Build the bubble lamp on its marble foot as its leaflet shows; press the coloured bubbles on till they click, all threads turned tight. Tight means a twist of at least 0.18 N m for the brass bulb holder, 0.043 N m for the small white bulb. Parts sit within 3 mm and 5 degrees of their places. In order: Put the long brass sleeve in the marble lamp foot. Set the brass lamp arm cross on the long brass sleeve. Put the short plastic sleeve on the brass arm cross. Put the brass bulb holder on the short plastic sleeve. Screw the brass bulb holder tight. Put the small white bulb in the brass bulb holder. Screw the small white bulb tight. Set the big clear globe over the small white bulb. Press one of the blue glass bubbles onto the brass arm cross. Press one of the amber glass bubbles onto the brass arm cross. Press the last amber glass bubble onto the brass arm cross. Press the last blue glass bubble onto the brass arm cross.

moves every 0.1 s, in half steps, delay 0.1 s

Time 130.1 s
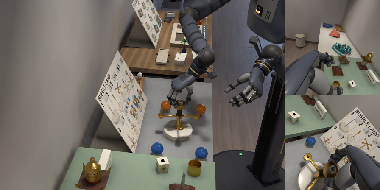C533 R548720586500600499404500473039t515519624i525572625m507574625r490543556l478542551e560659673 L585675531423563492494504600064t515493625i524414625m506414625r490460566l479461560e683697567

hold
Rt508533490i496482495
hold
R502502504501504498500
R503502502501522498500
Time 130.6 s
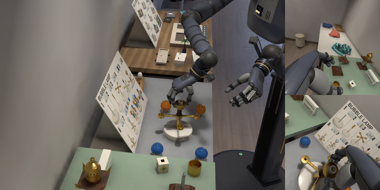C533 R548720586500600499401499486040t515519624i524572625m507574625r490543556l478542551e562660670 L584675531423563492494504600064t515493625i524414625m506414625r490460566l479461560e683697567

R503500502500538500500
R503500502500528500500
hold
hold
R503502502499524497500t509534489
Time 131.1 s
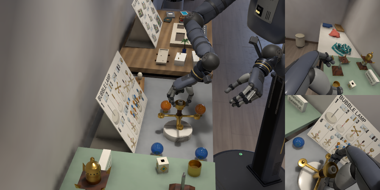C533 R548720586499600499400499504039t514519624i524572625m507574625r490543556l478542551e565662666 L584675531423563492494504600064t515493625i524414625m506414625r490460566l479461560e683697567

R503502502499542497500
R503502502501530498500
hold
hold
R505502503500502500500
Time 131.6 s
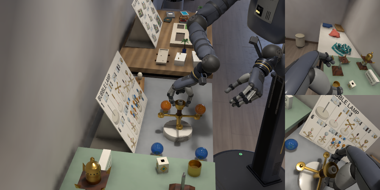C533 R548720586500600499403500523039t514519624i524572625m507575625r490543556l478542551e569663661 L585675531423563492494504600064t515493625i524414625m506414625r490460566l479461560e683697567

hold
hold
R506502502501522498500e511494479
R505502503499540497500t510533489m499481493e516488460
R506502502499530497500
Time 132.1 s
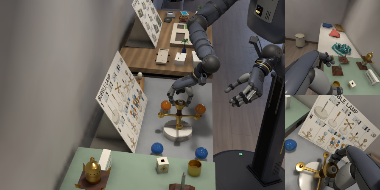C533 R548720586499600499404500529039t514520624i524572625m507575625r490543556l478542551e569662660 L584675531423563492494504600064t515493625i524414625m506414625r490460566l479461560e683697567

R506500499501512498500
R507502500501504498500
Rt500529491m499480492
R502498501500500500500
Rt498528491m499480493
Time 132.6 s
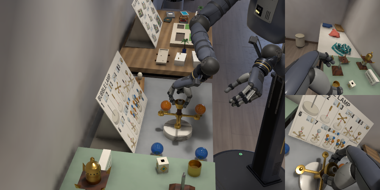C533 R547720587500600499409500542036t523522623i523571625m506575625r490543556l478542551e571661656 L584675532423563492494504600064t515493625i524414625m506414625r490460566l479461560e683697567

Rt497530491i498485496
hold
Rt498526493i499487497m500484495
Rt499511498i500495499m500493498
Rt501500500i500501500m500501500
Rt500499500i499502500m500502500
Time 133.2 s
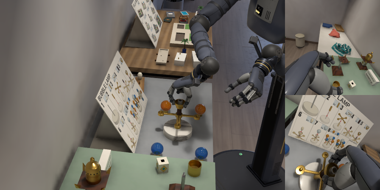C533 R547720587499600499409500543037t521520624i524571625m506575625r490543556l478542551e571661656 L584675531423563492494504600064t515493625i524414625m506414625r490460566l479461560e683697567

Rt500497500i499503500m500502500
Rt500496500i499503500m500503500
Rt497489500i500511500m500510500r500498504l500499503
Rt496489500i501514500m500511500
Rt495492500i501509500m500506500r500498507l501498506
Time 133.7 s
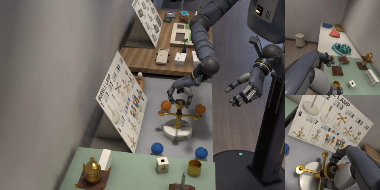C533 R548720587500600499409500542055t520512624i523581626m506584625r490542558l478541552e571661656 L585675531423563492494504600064t515493625i524414625m506414625r490460566l479461560e683697567

Rt496497500m501500500r500500504l500499504
Rr500500504l500500503
Rm500499500l500500502
Rr500500502
Rl501500501
R500498500r500499501l501500501
R503482499r500499501e492488502
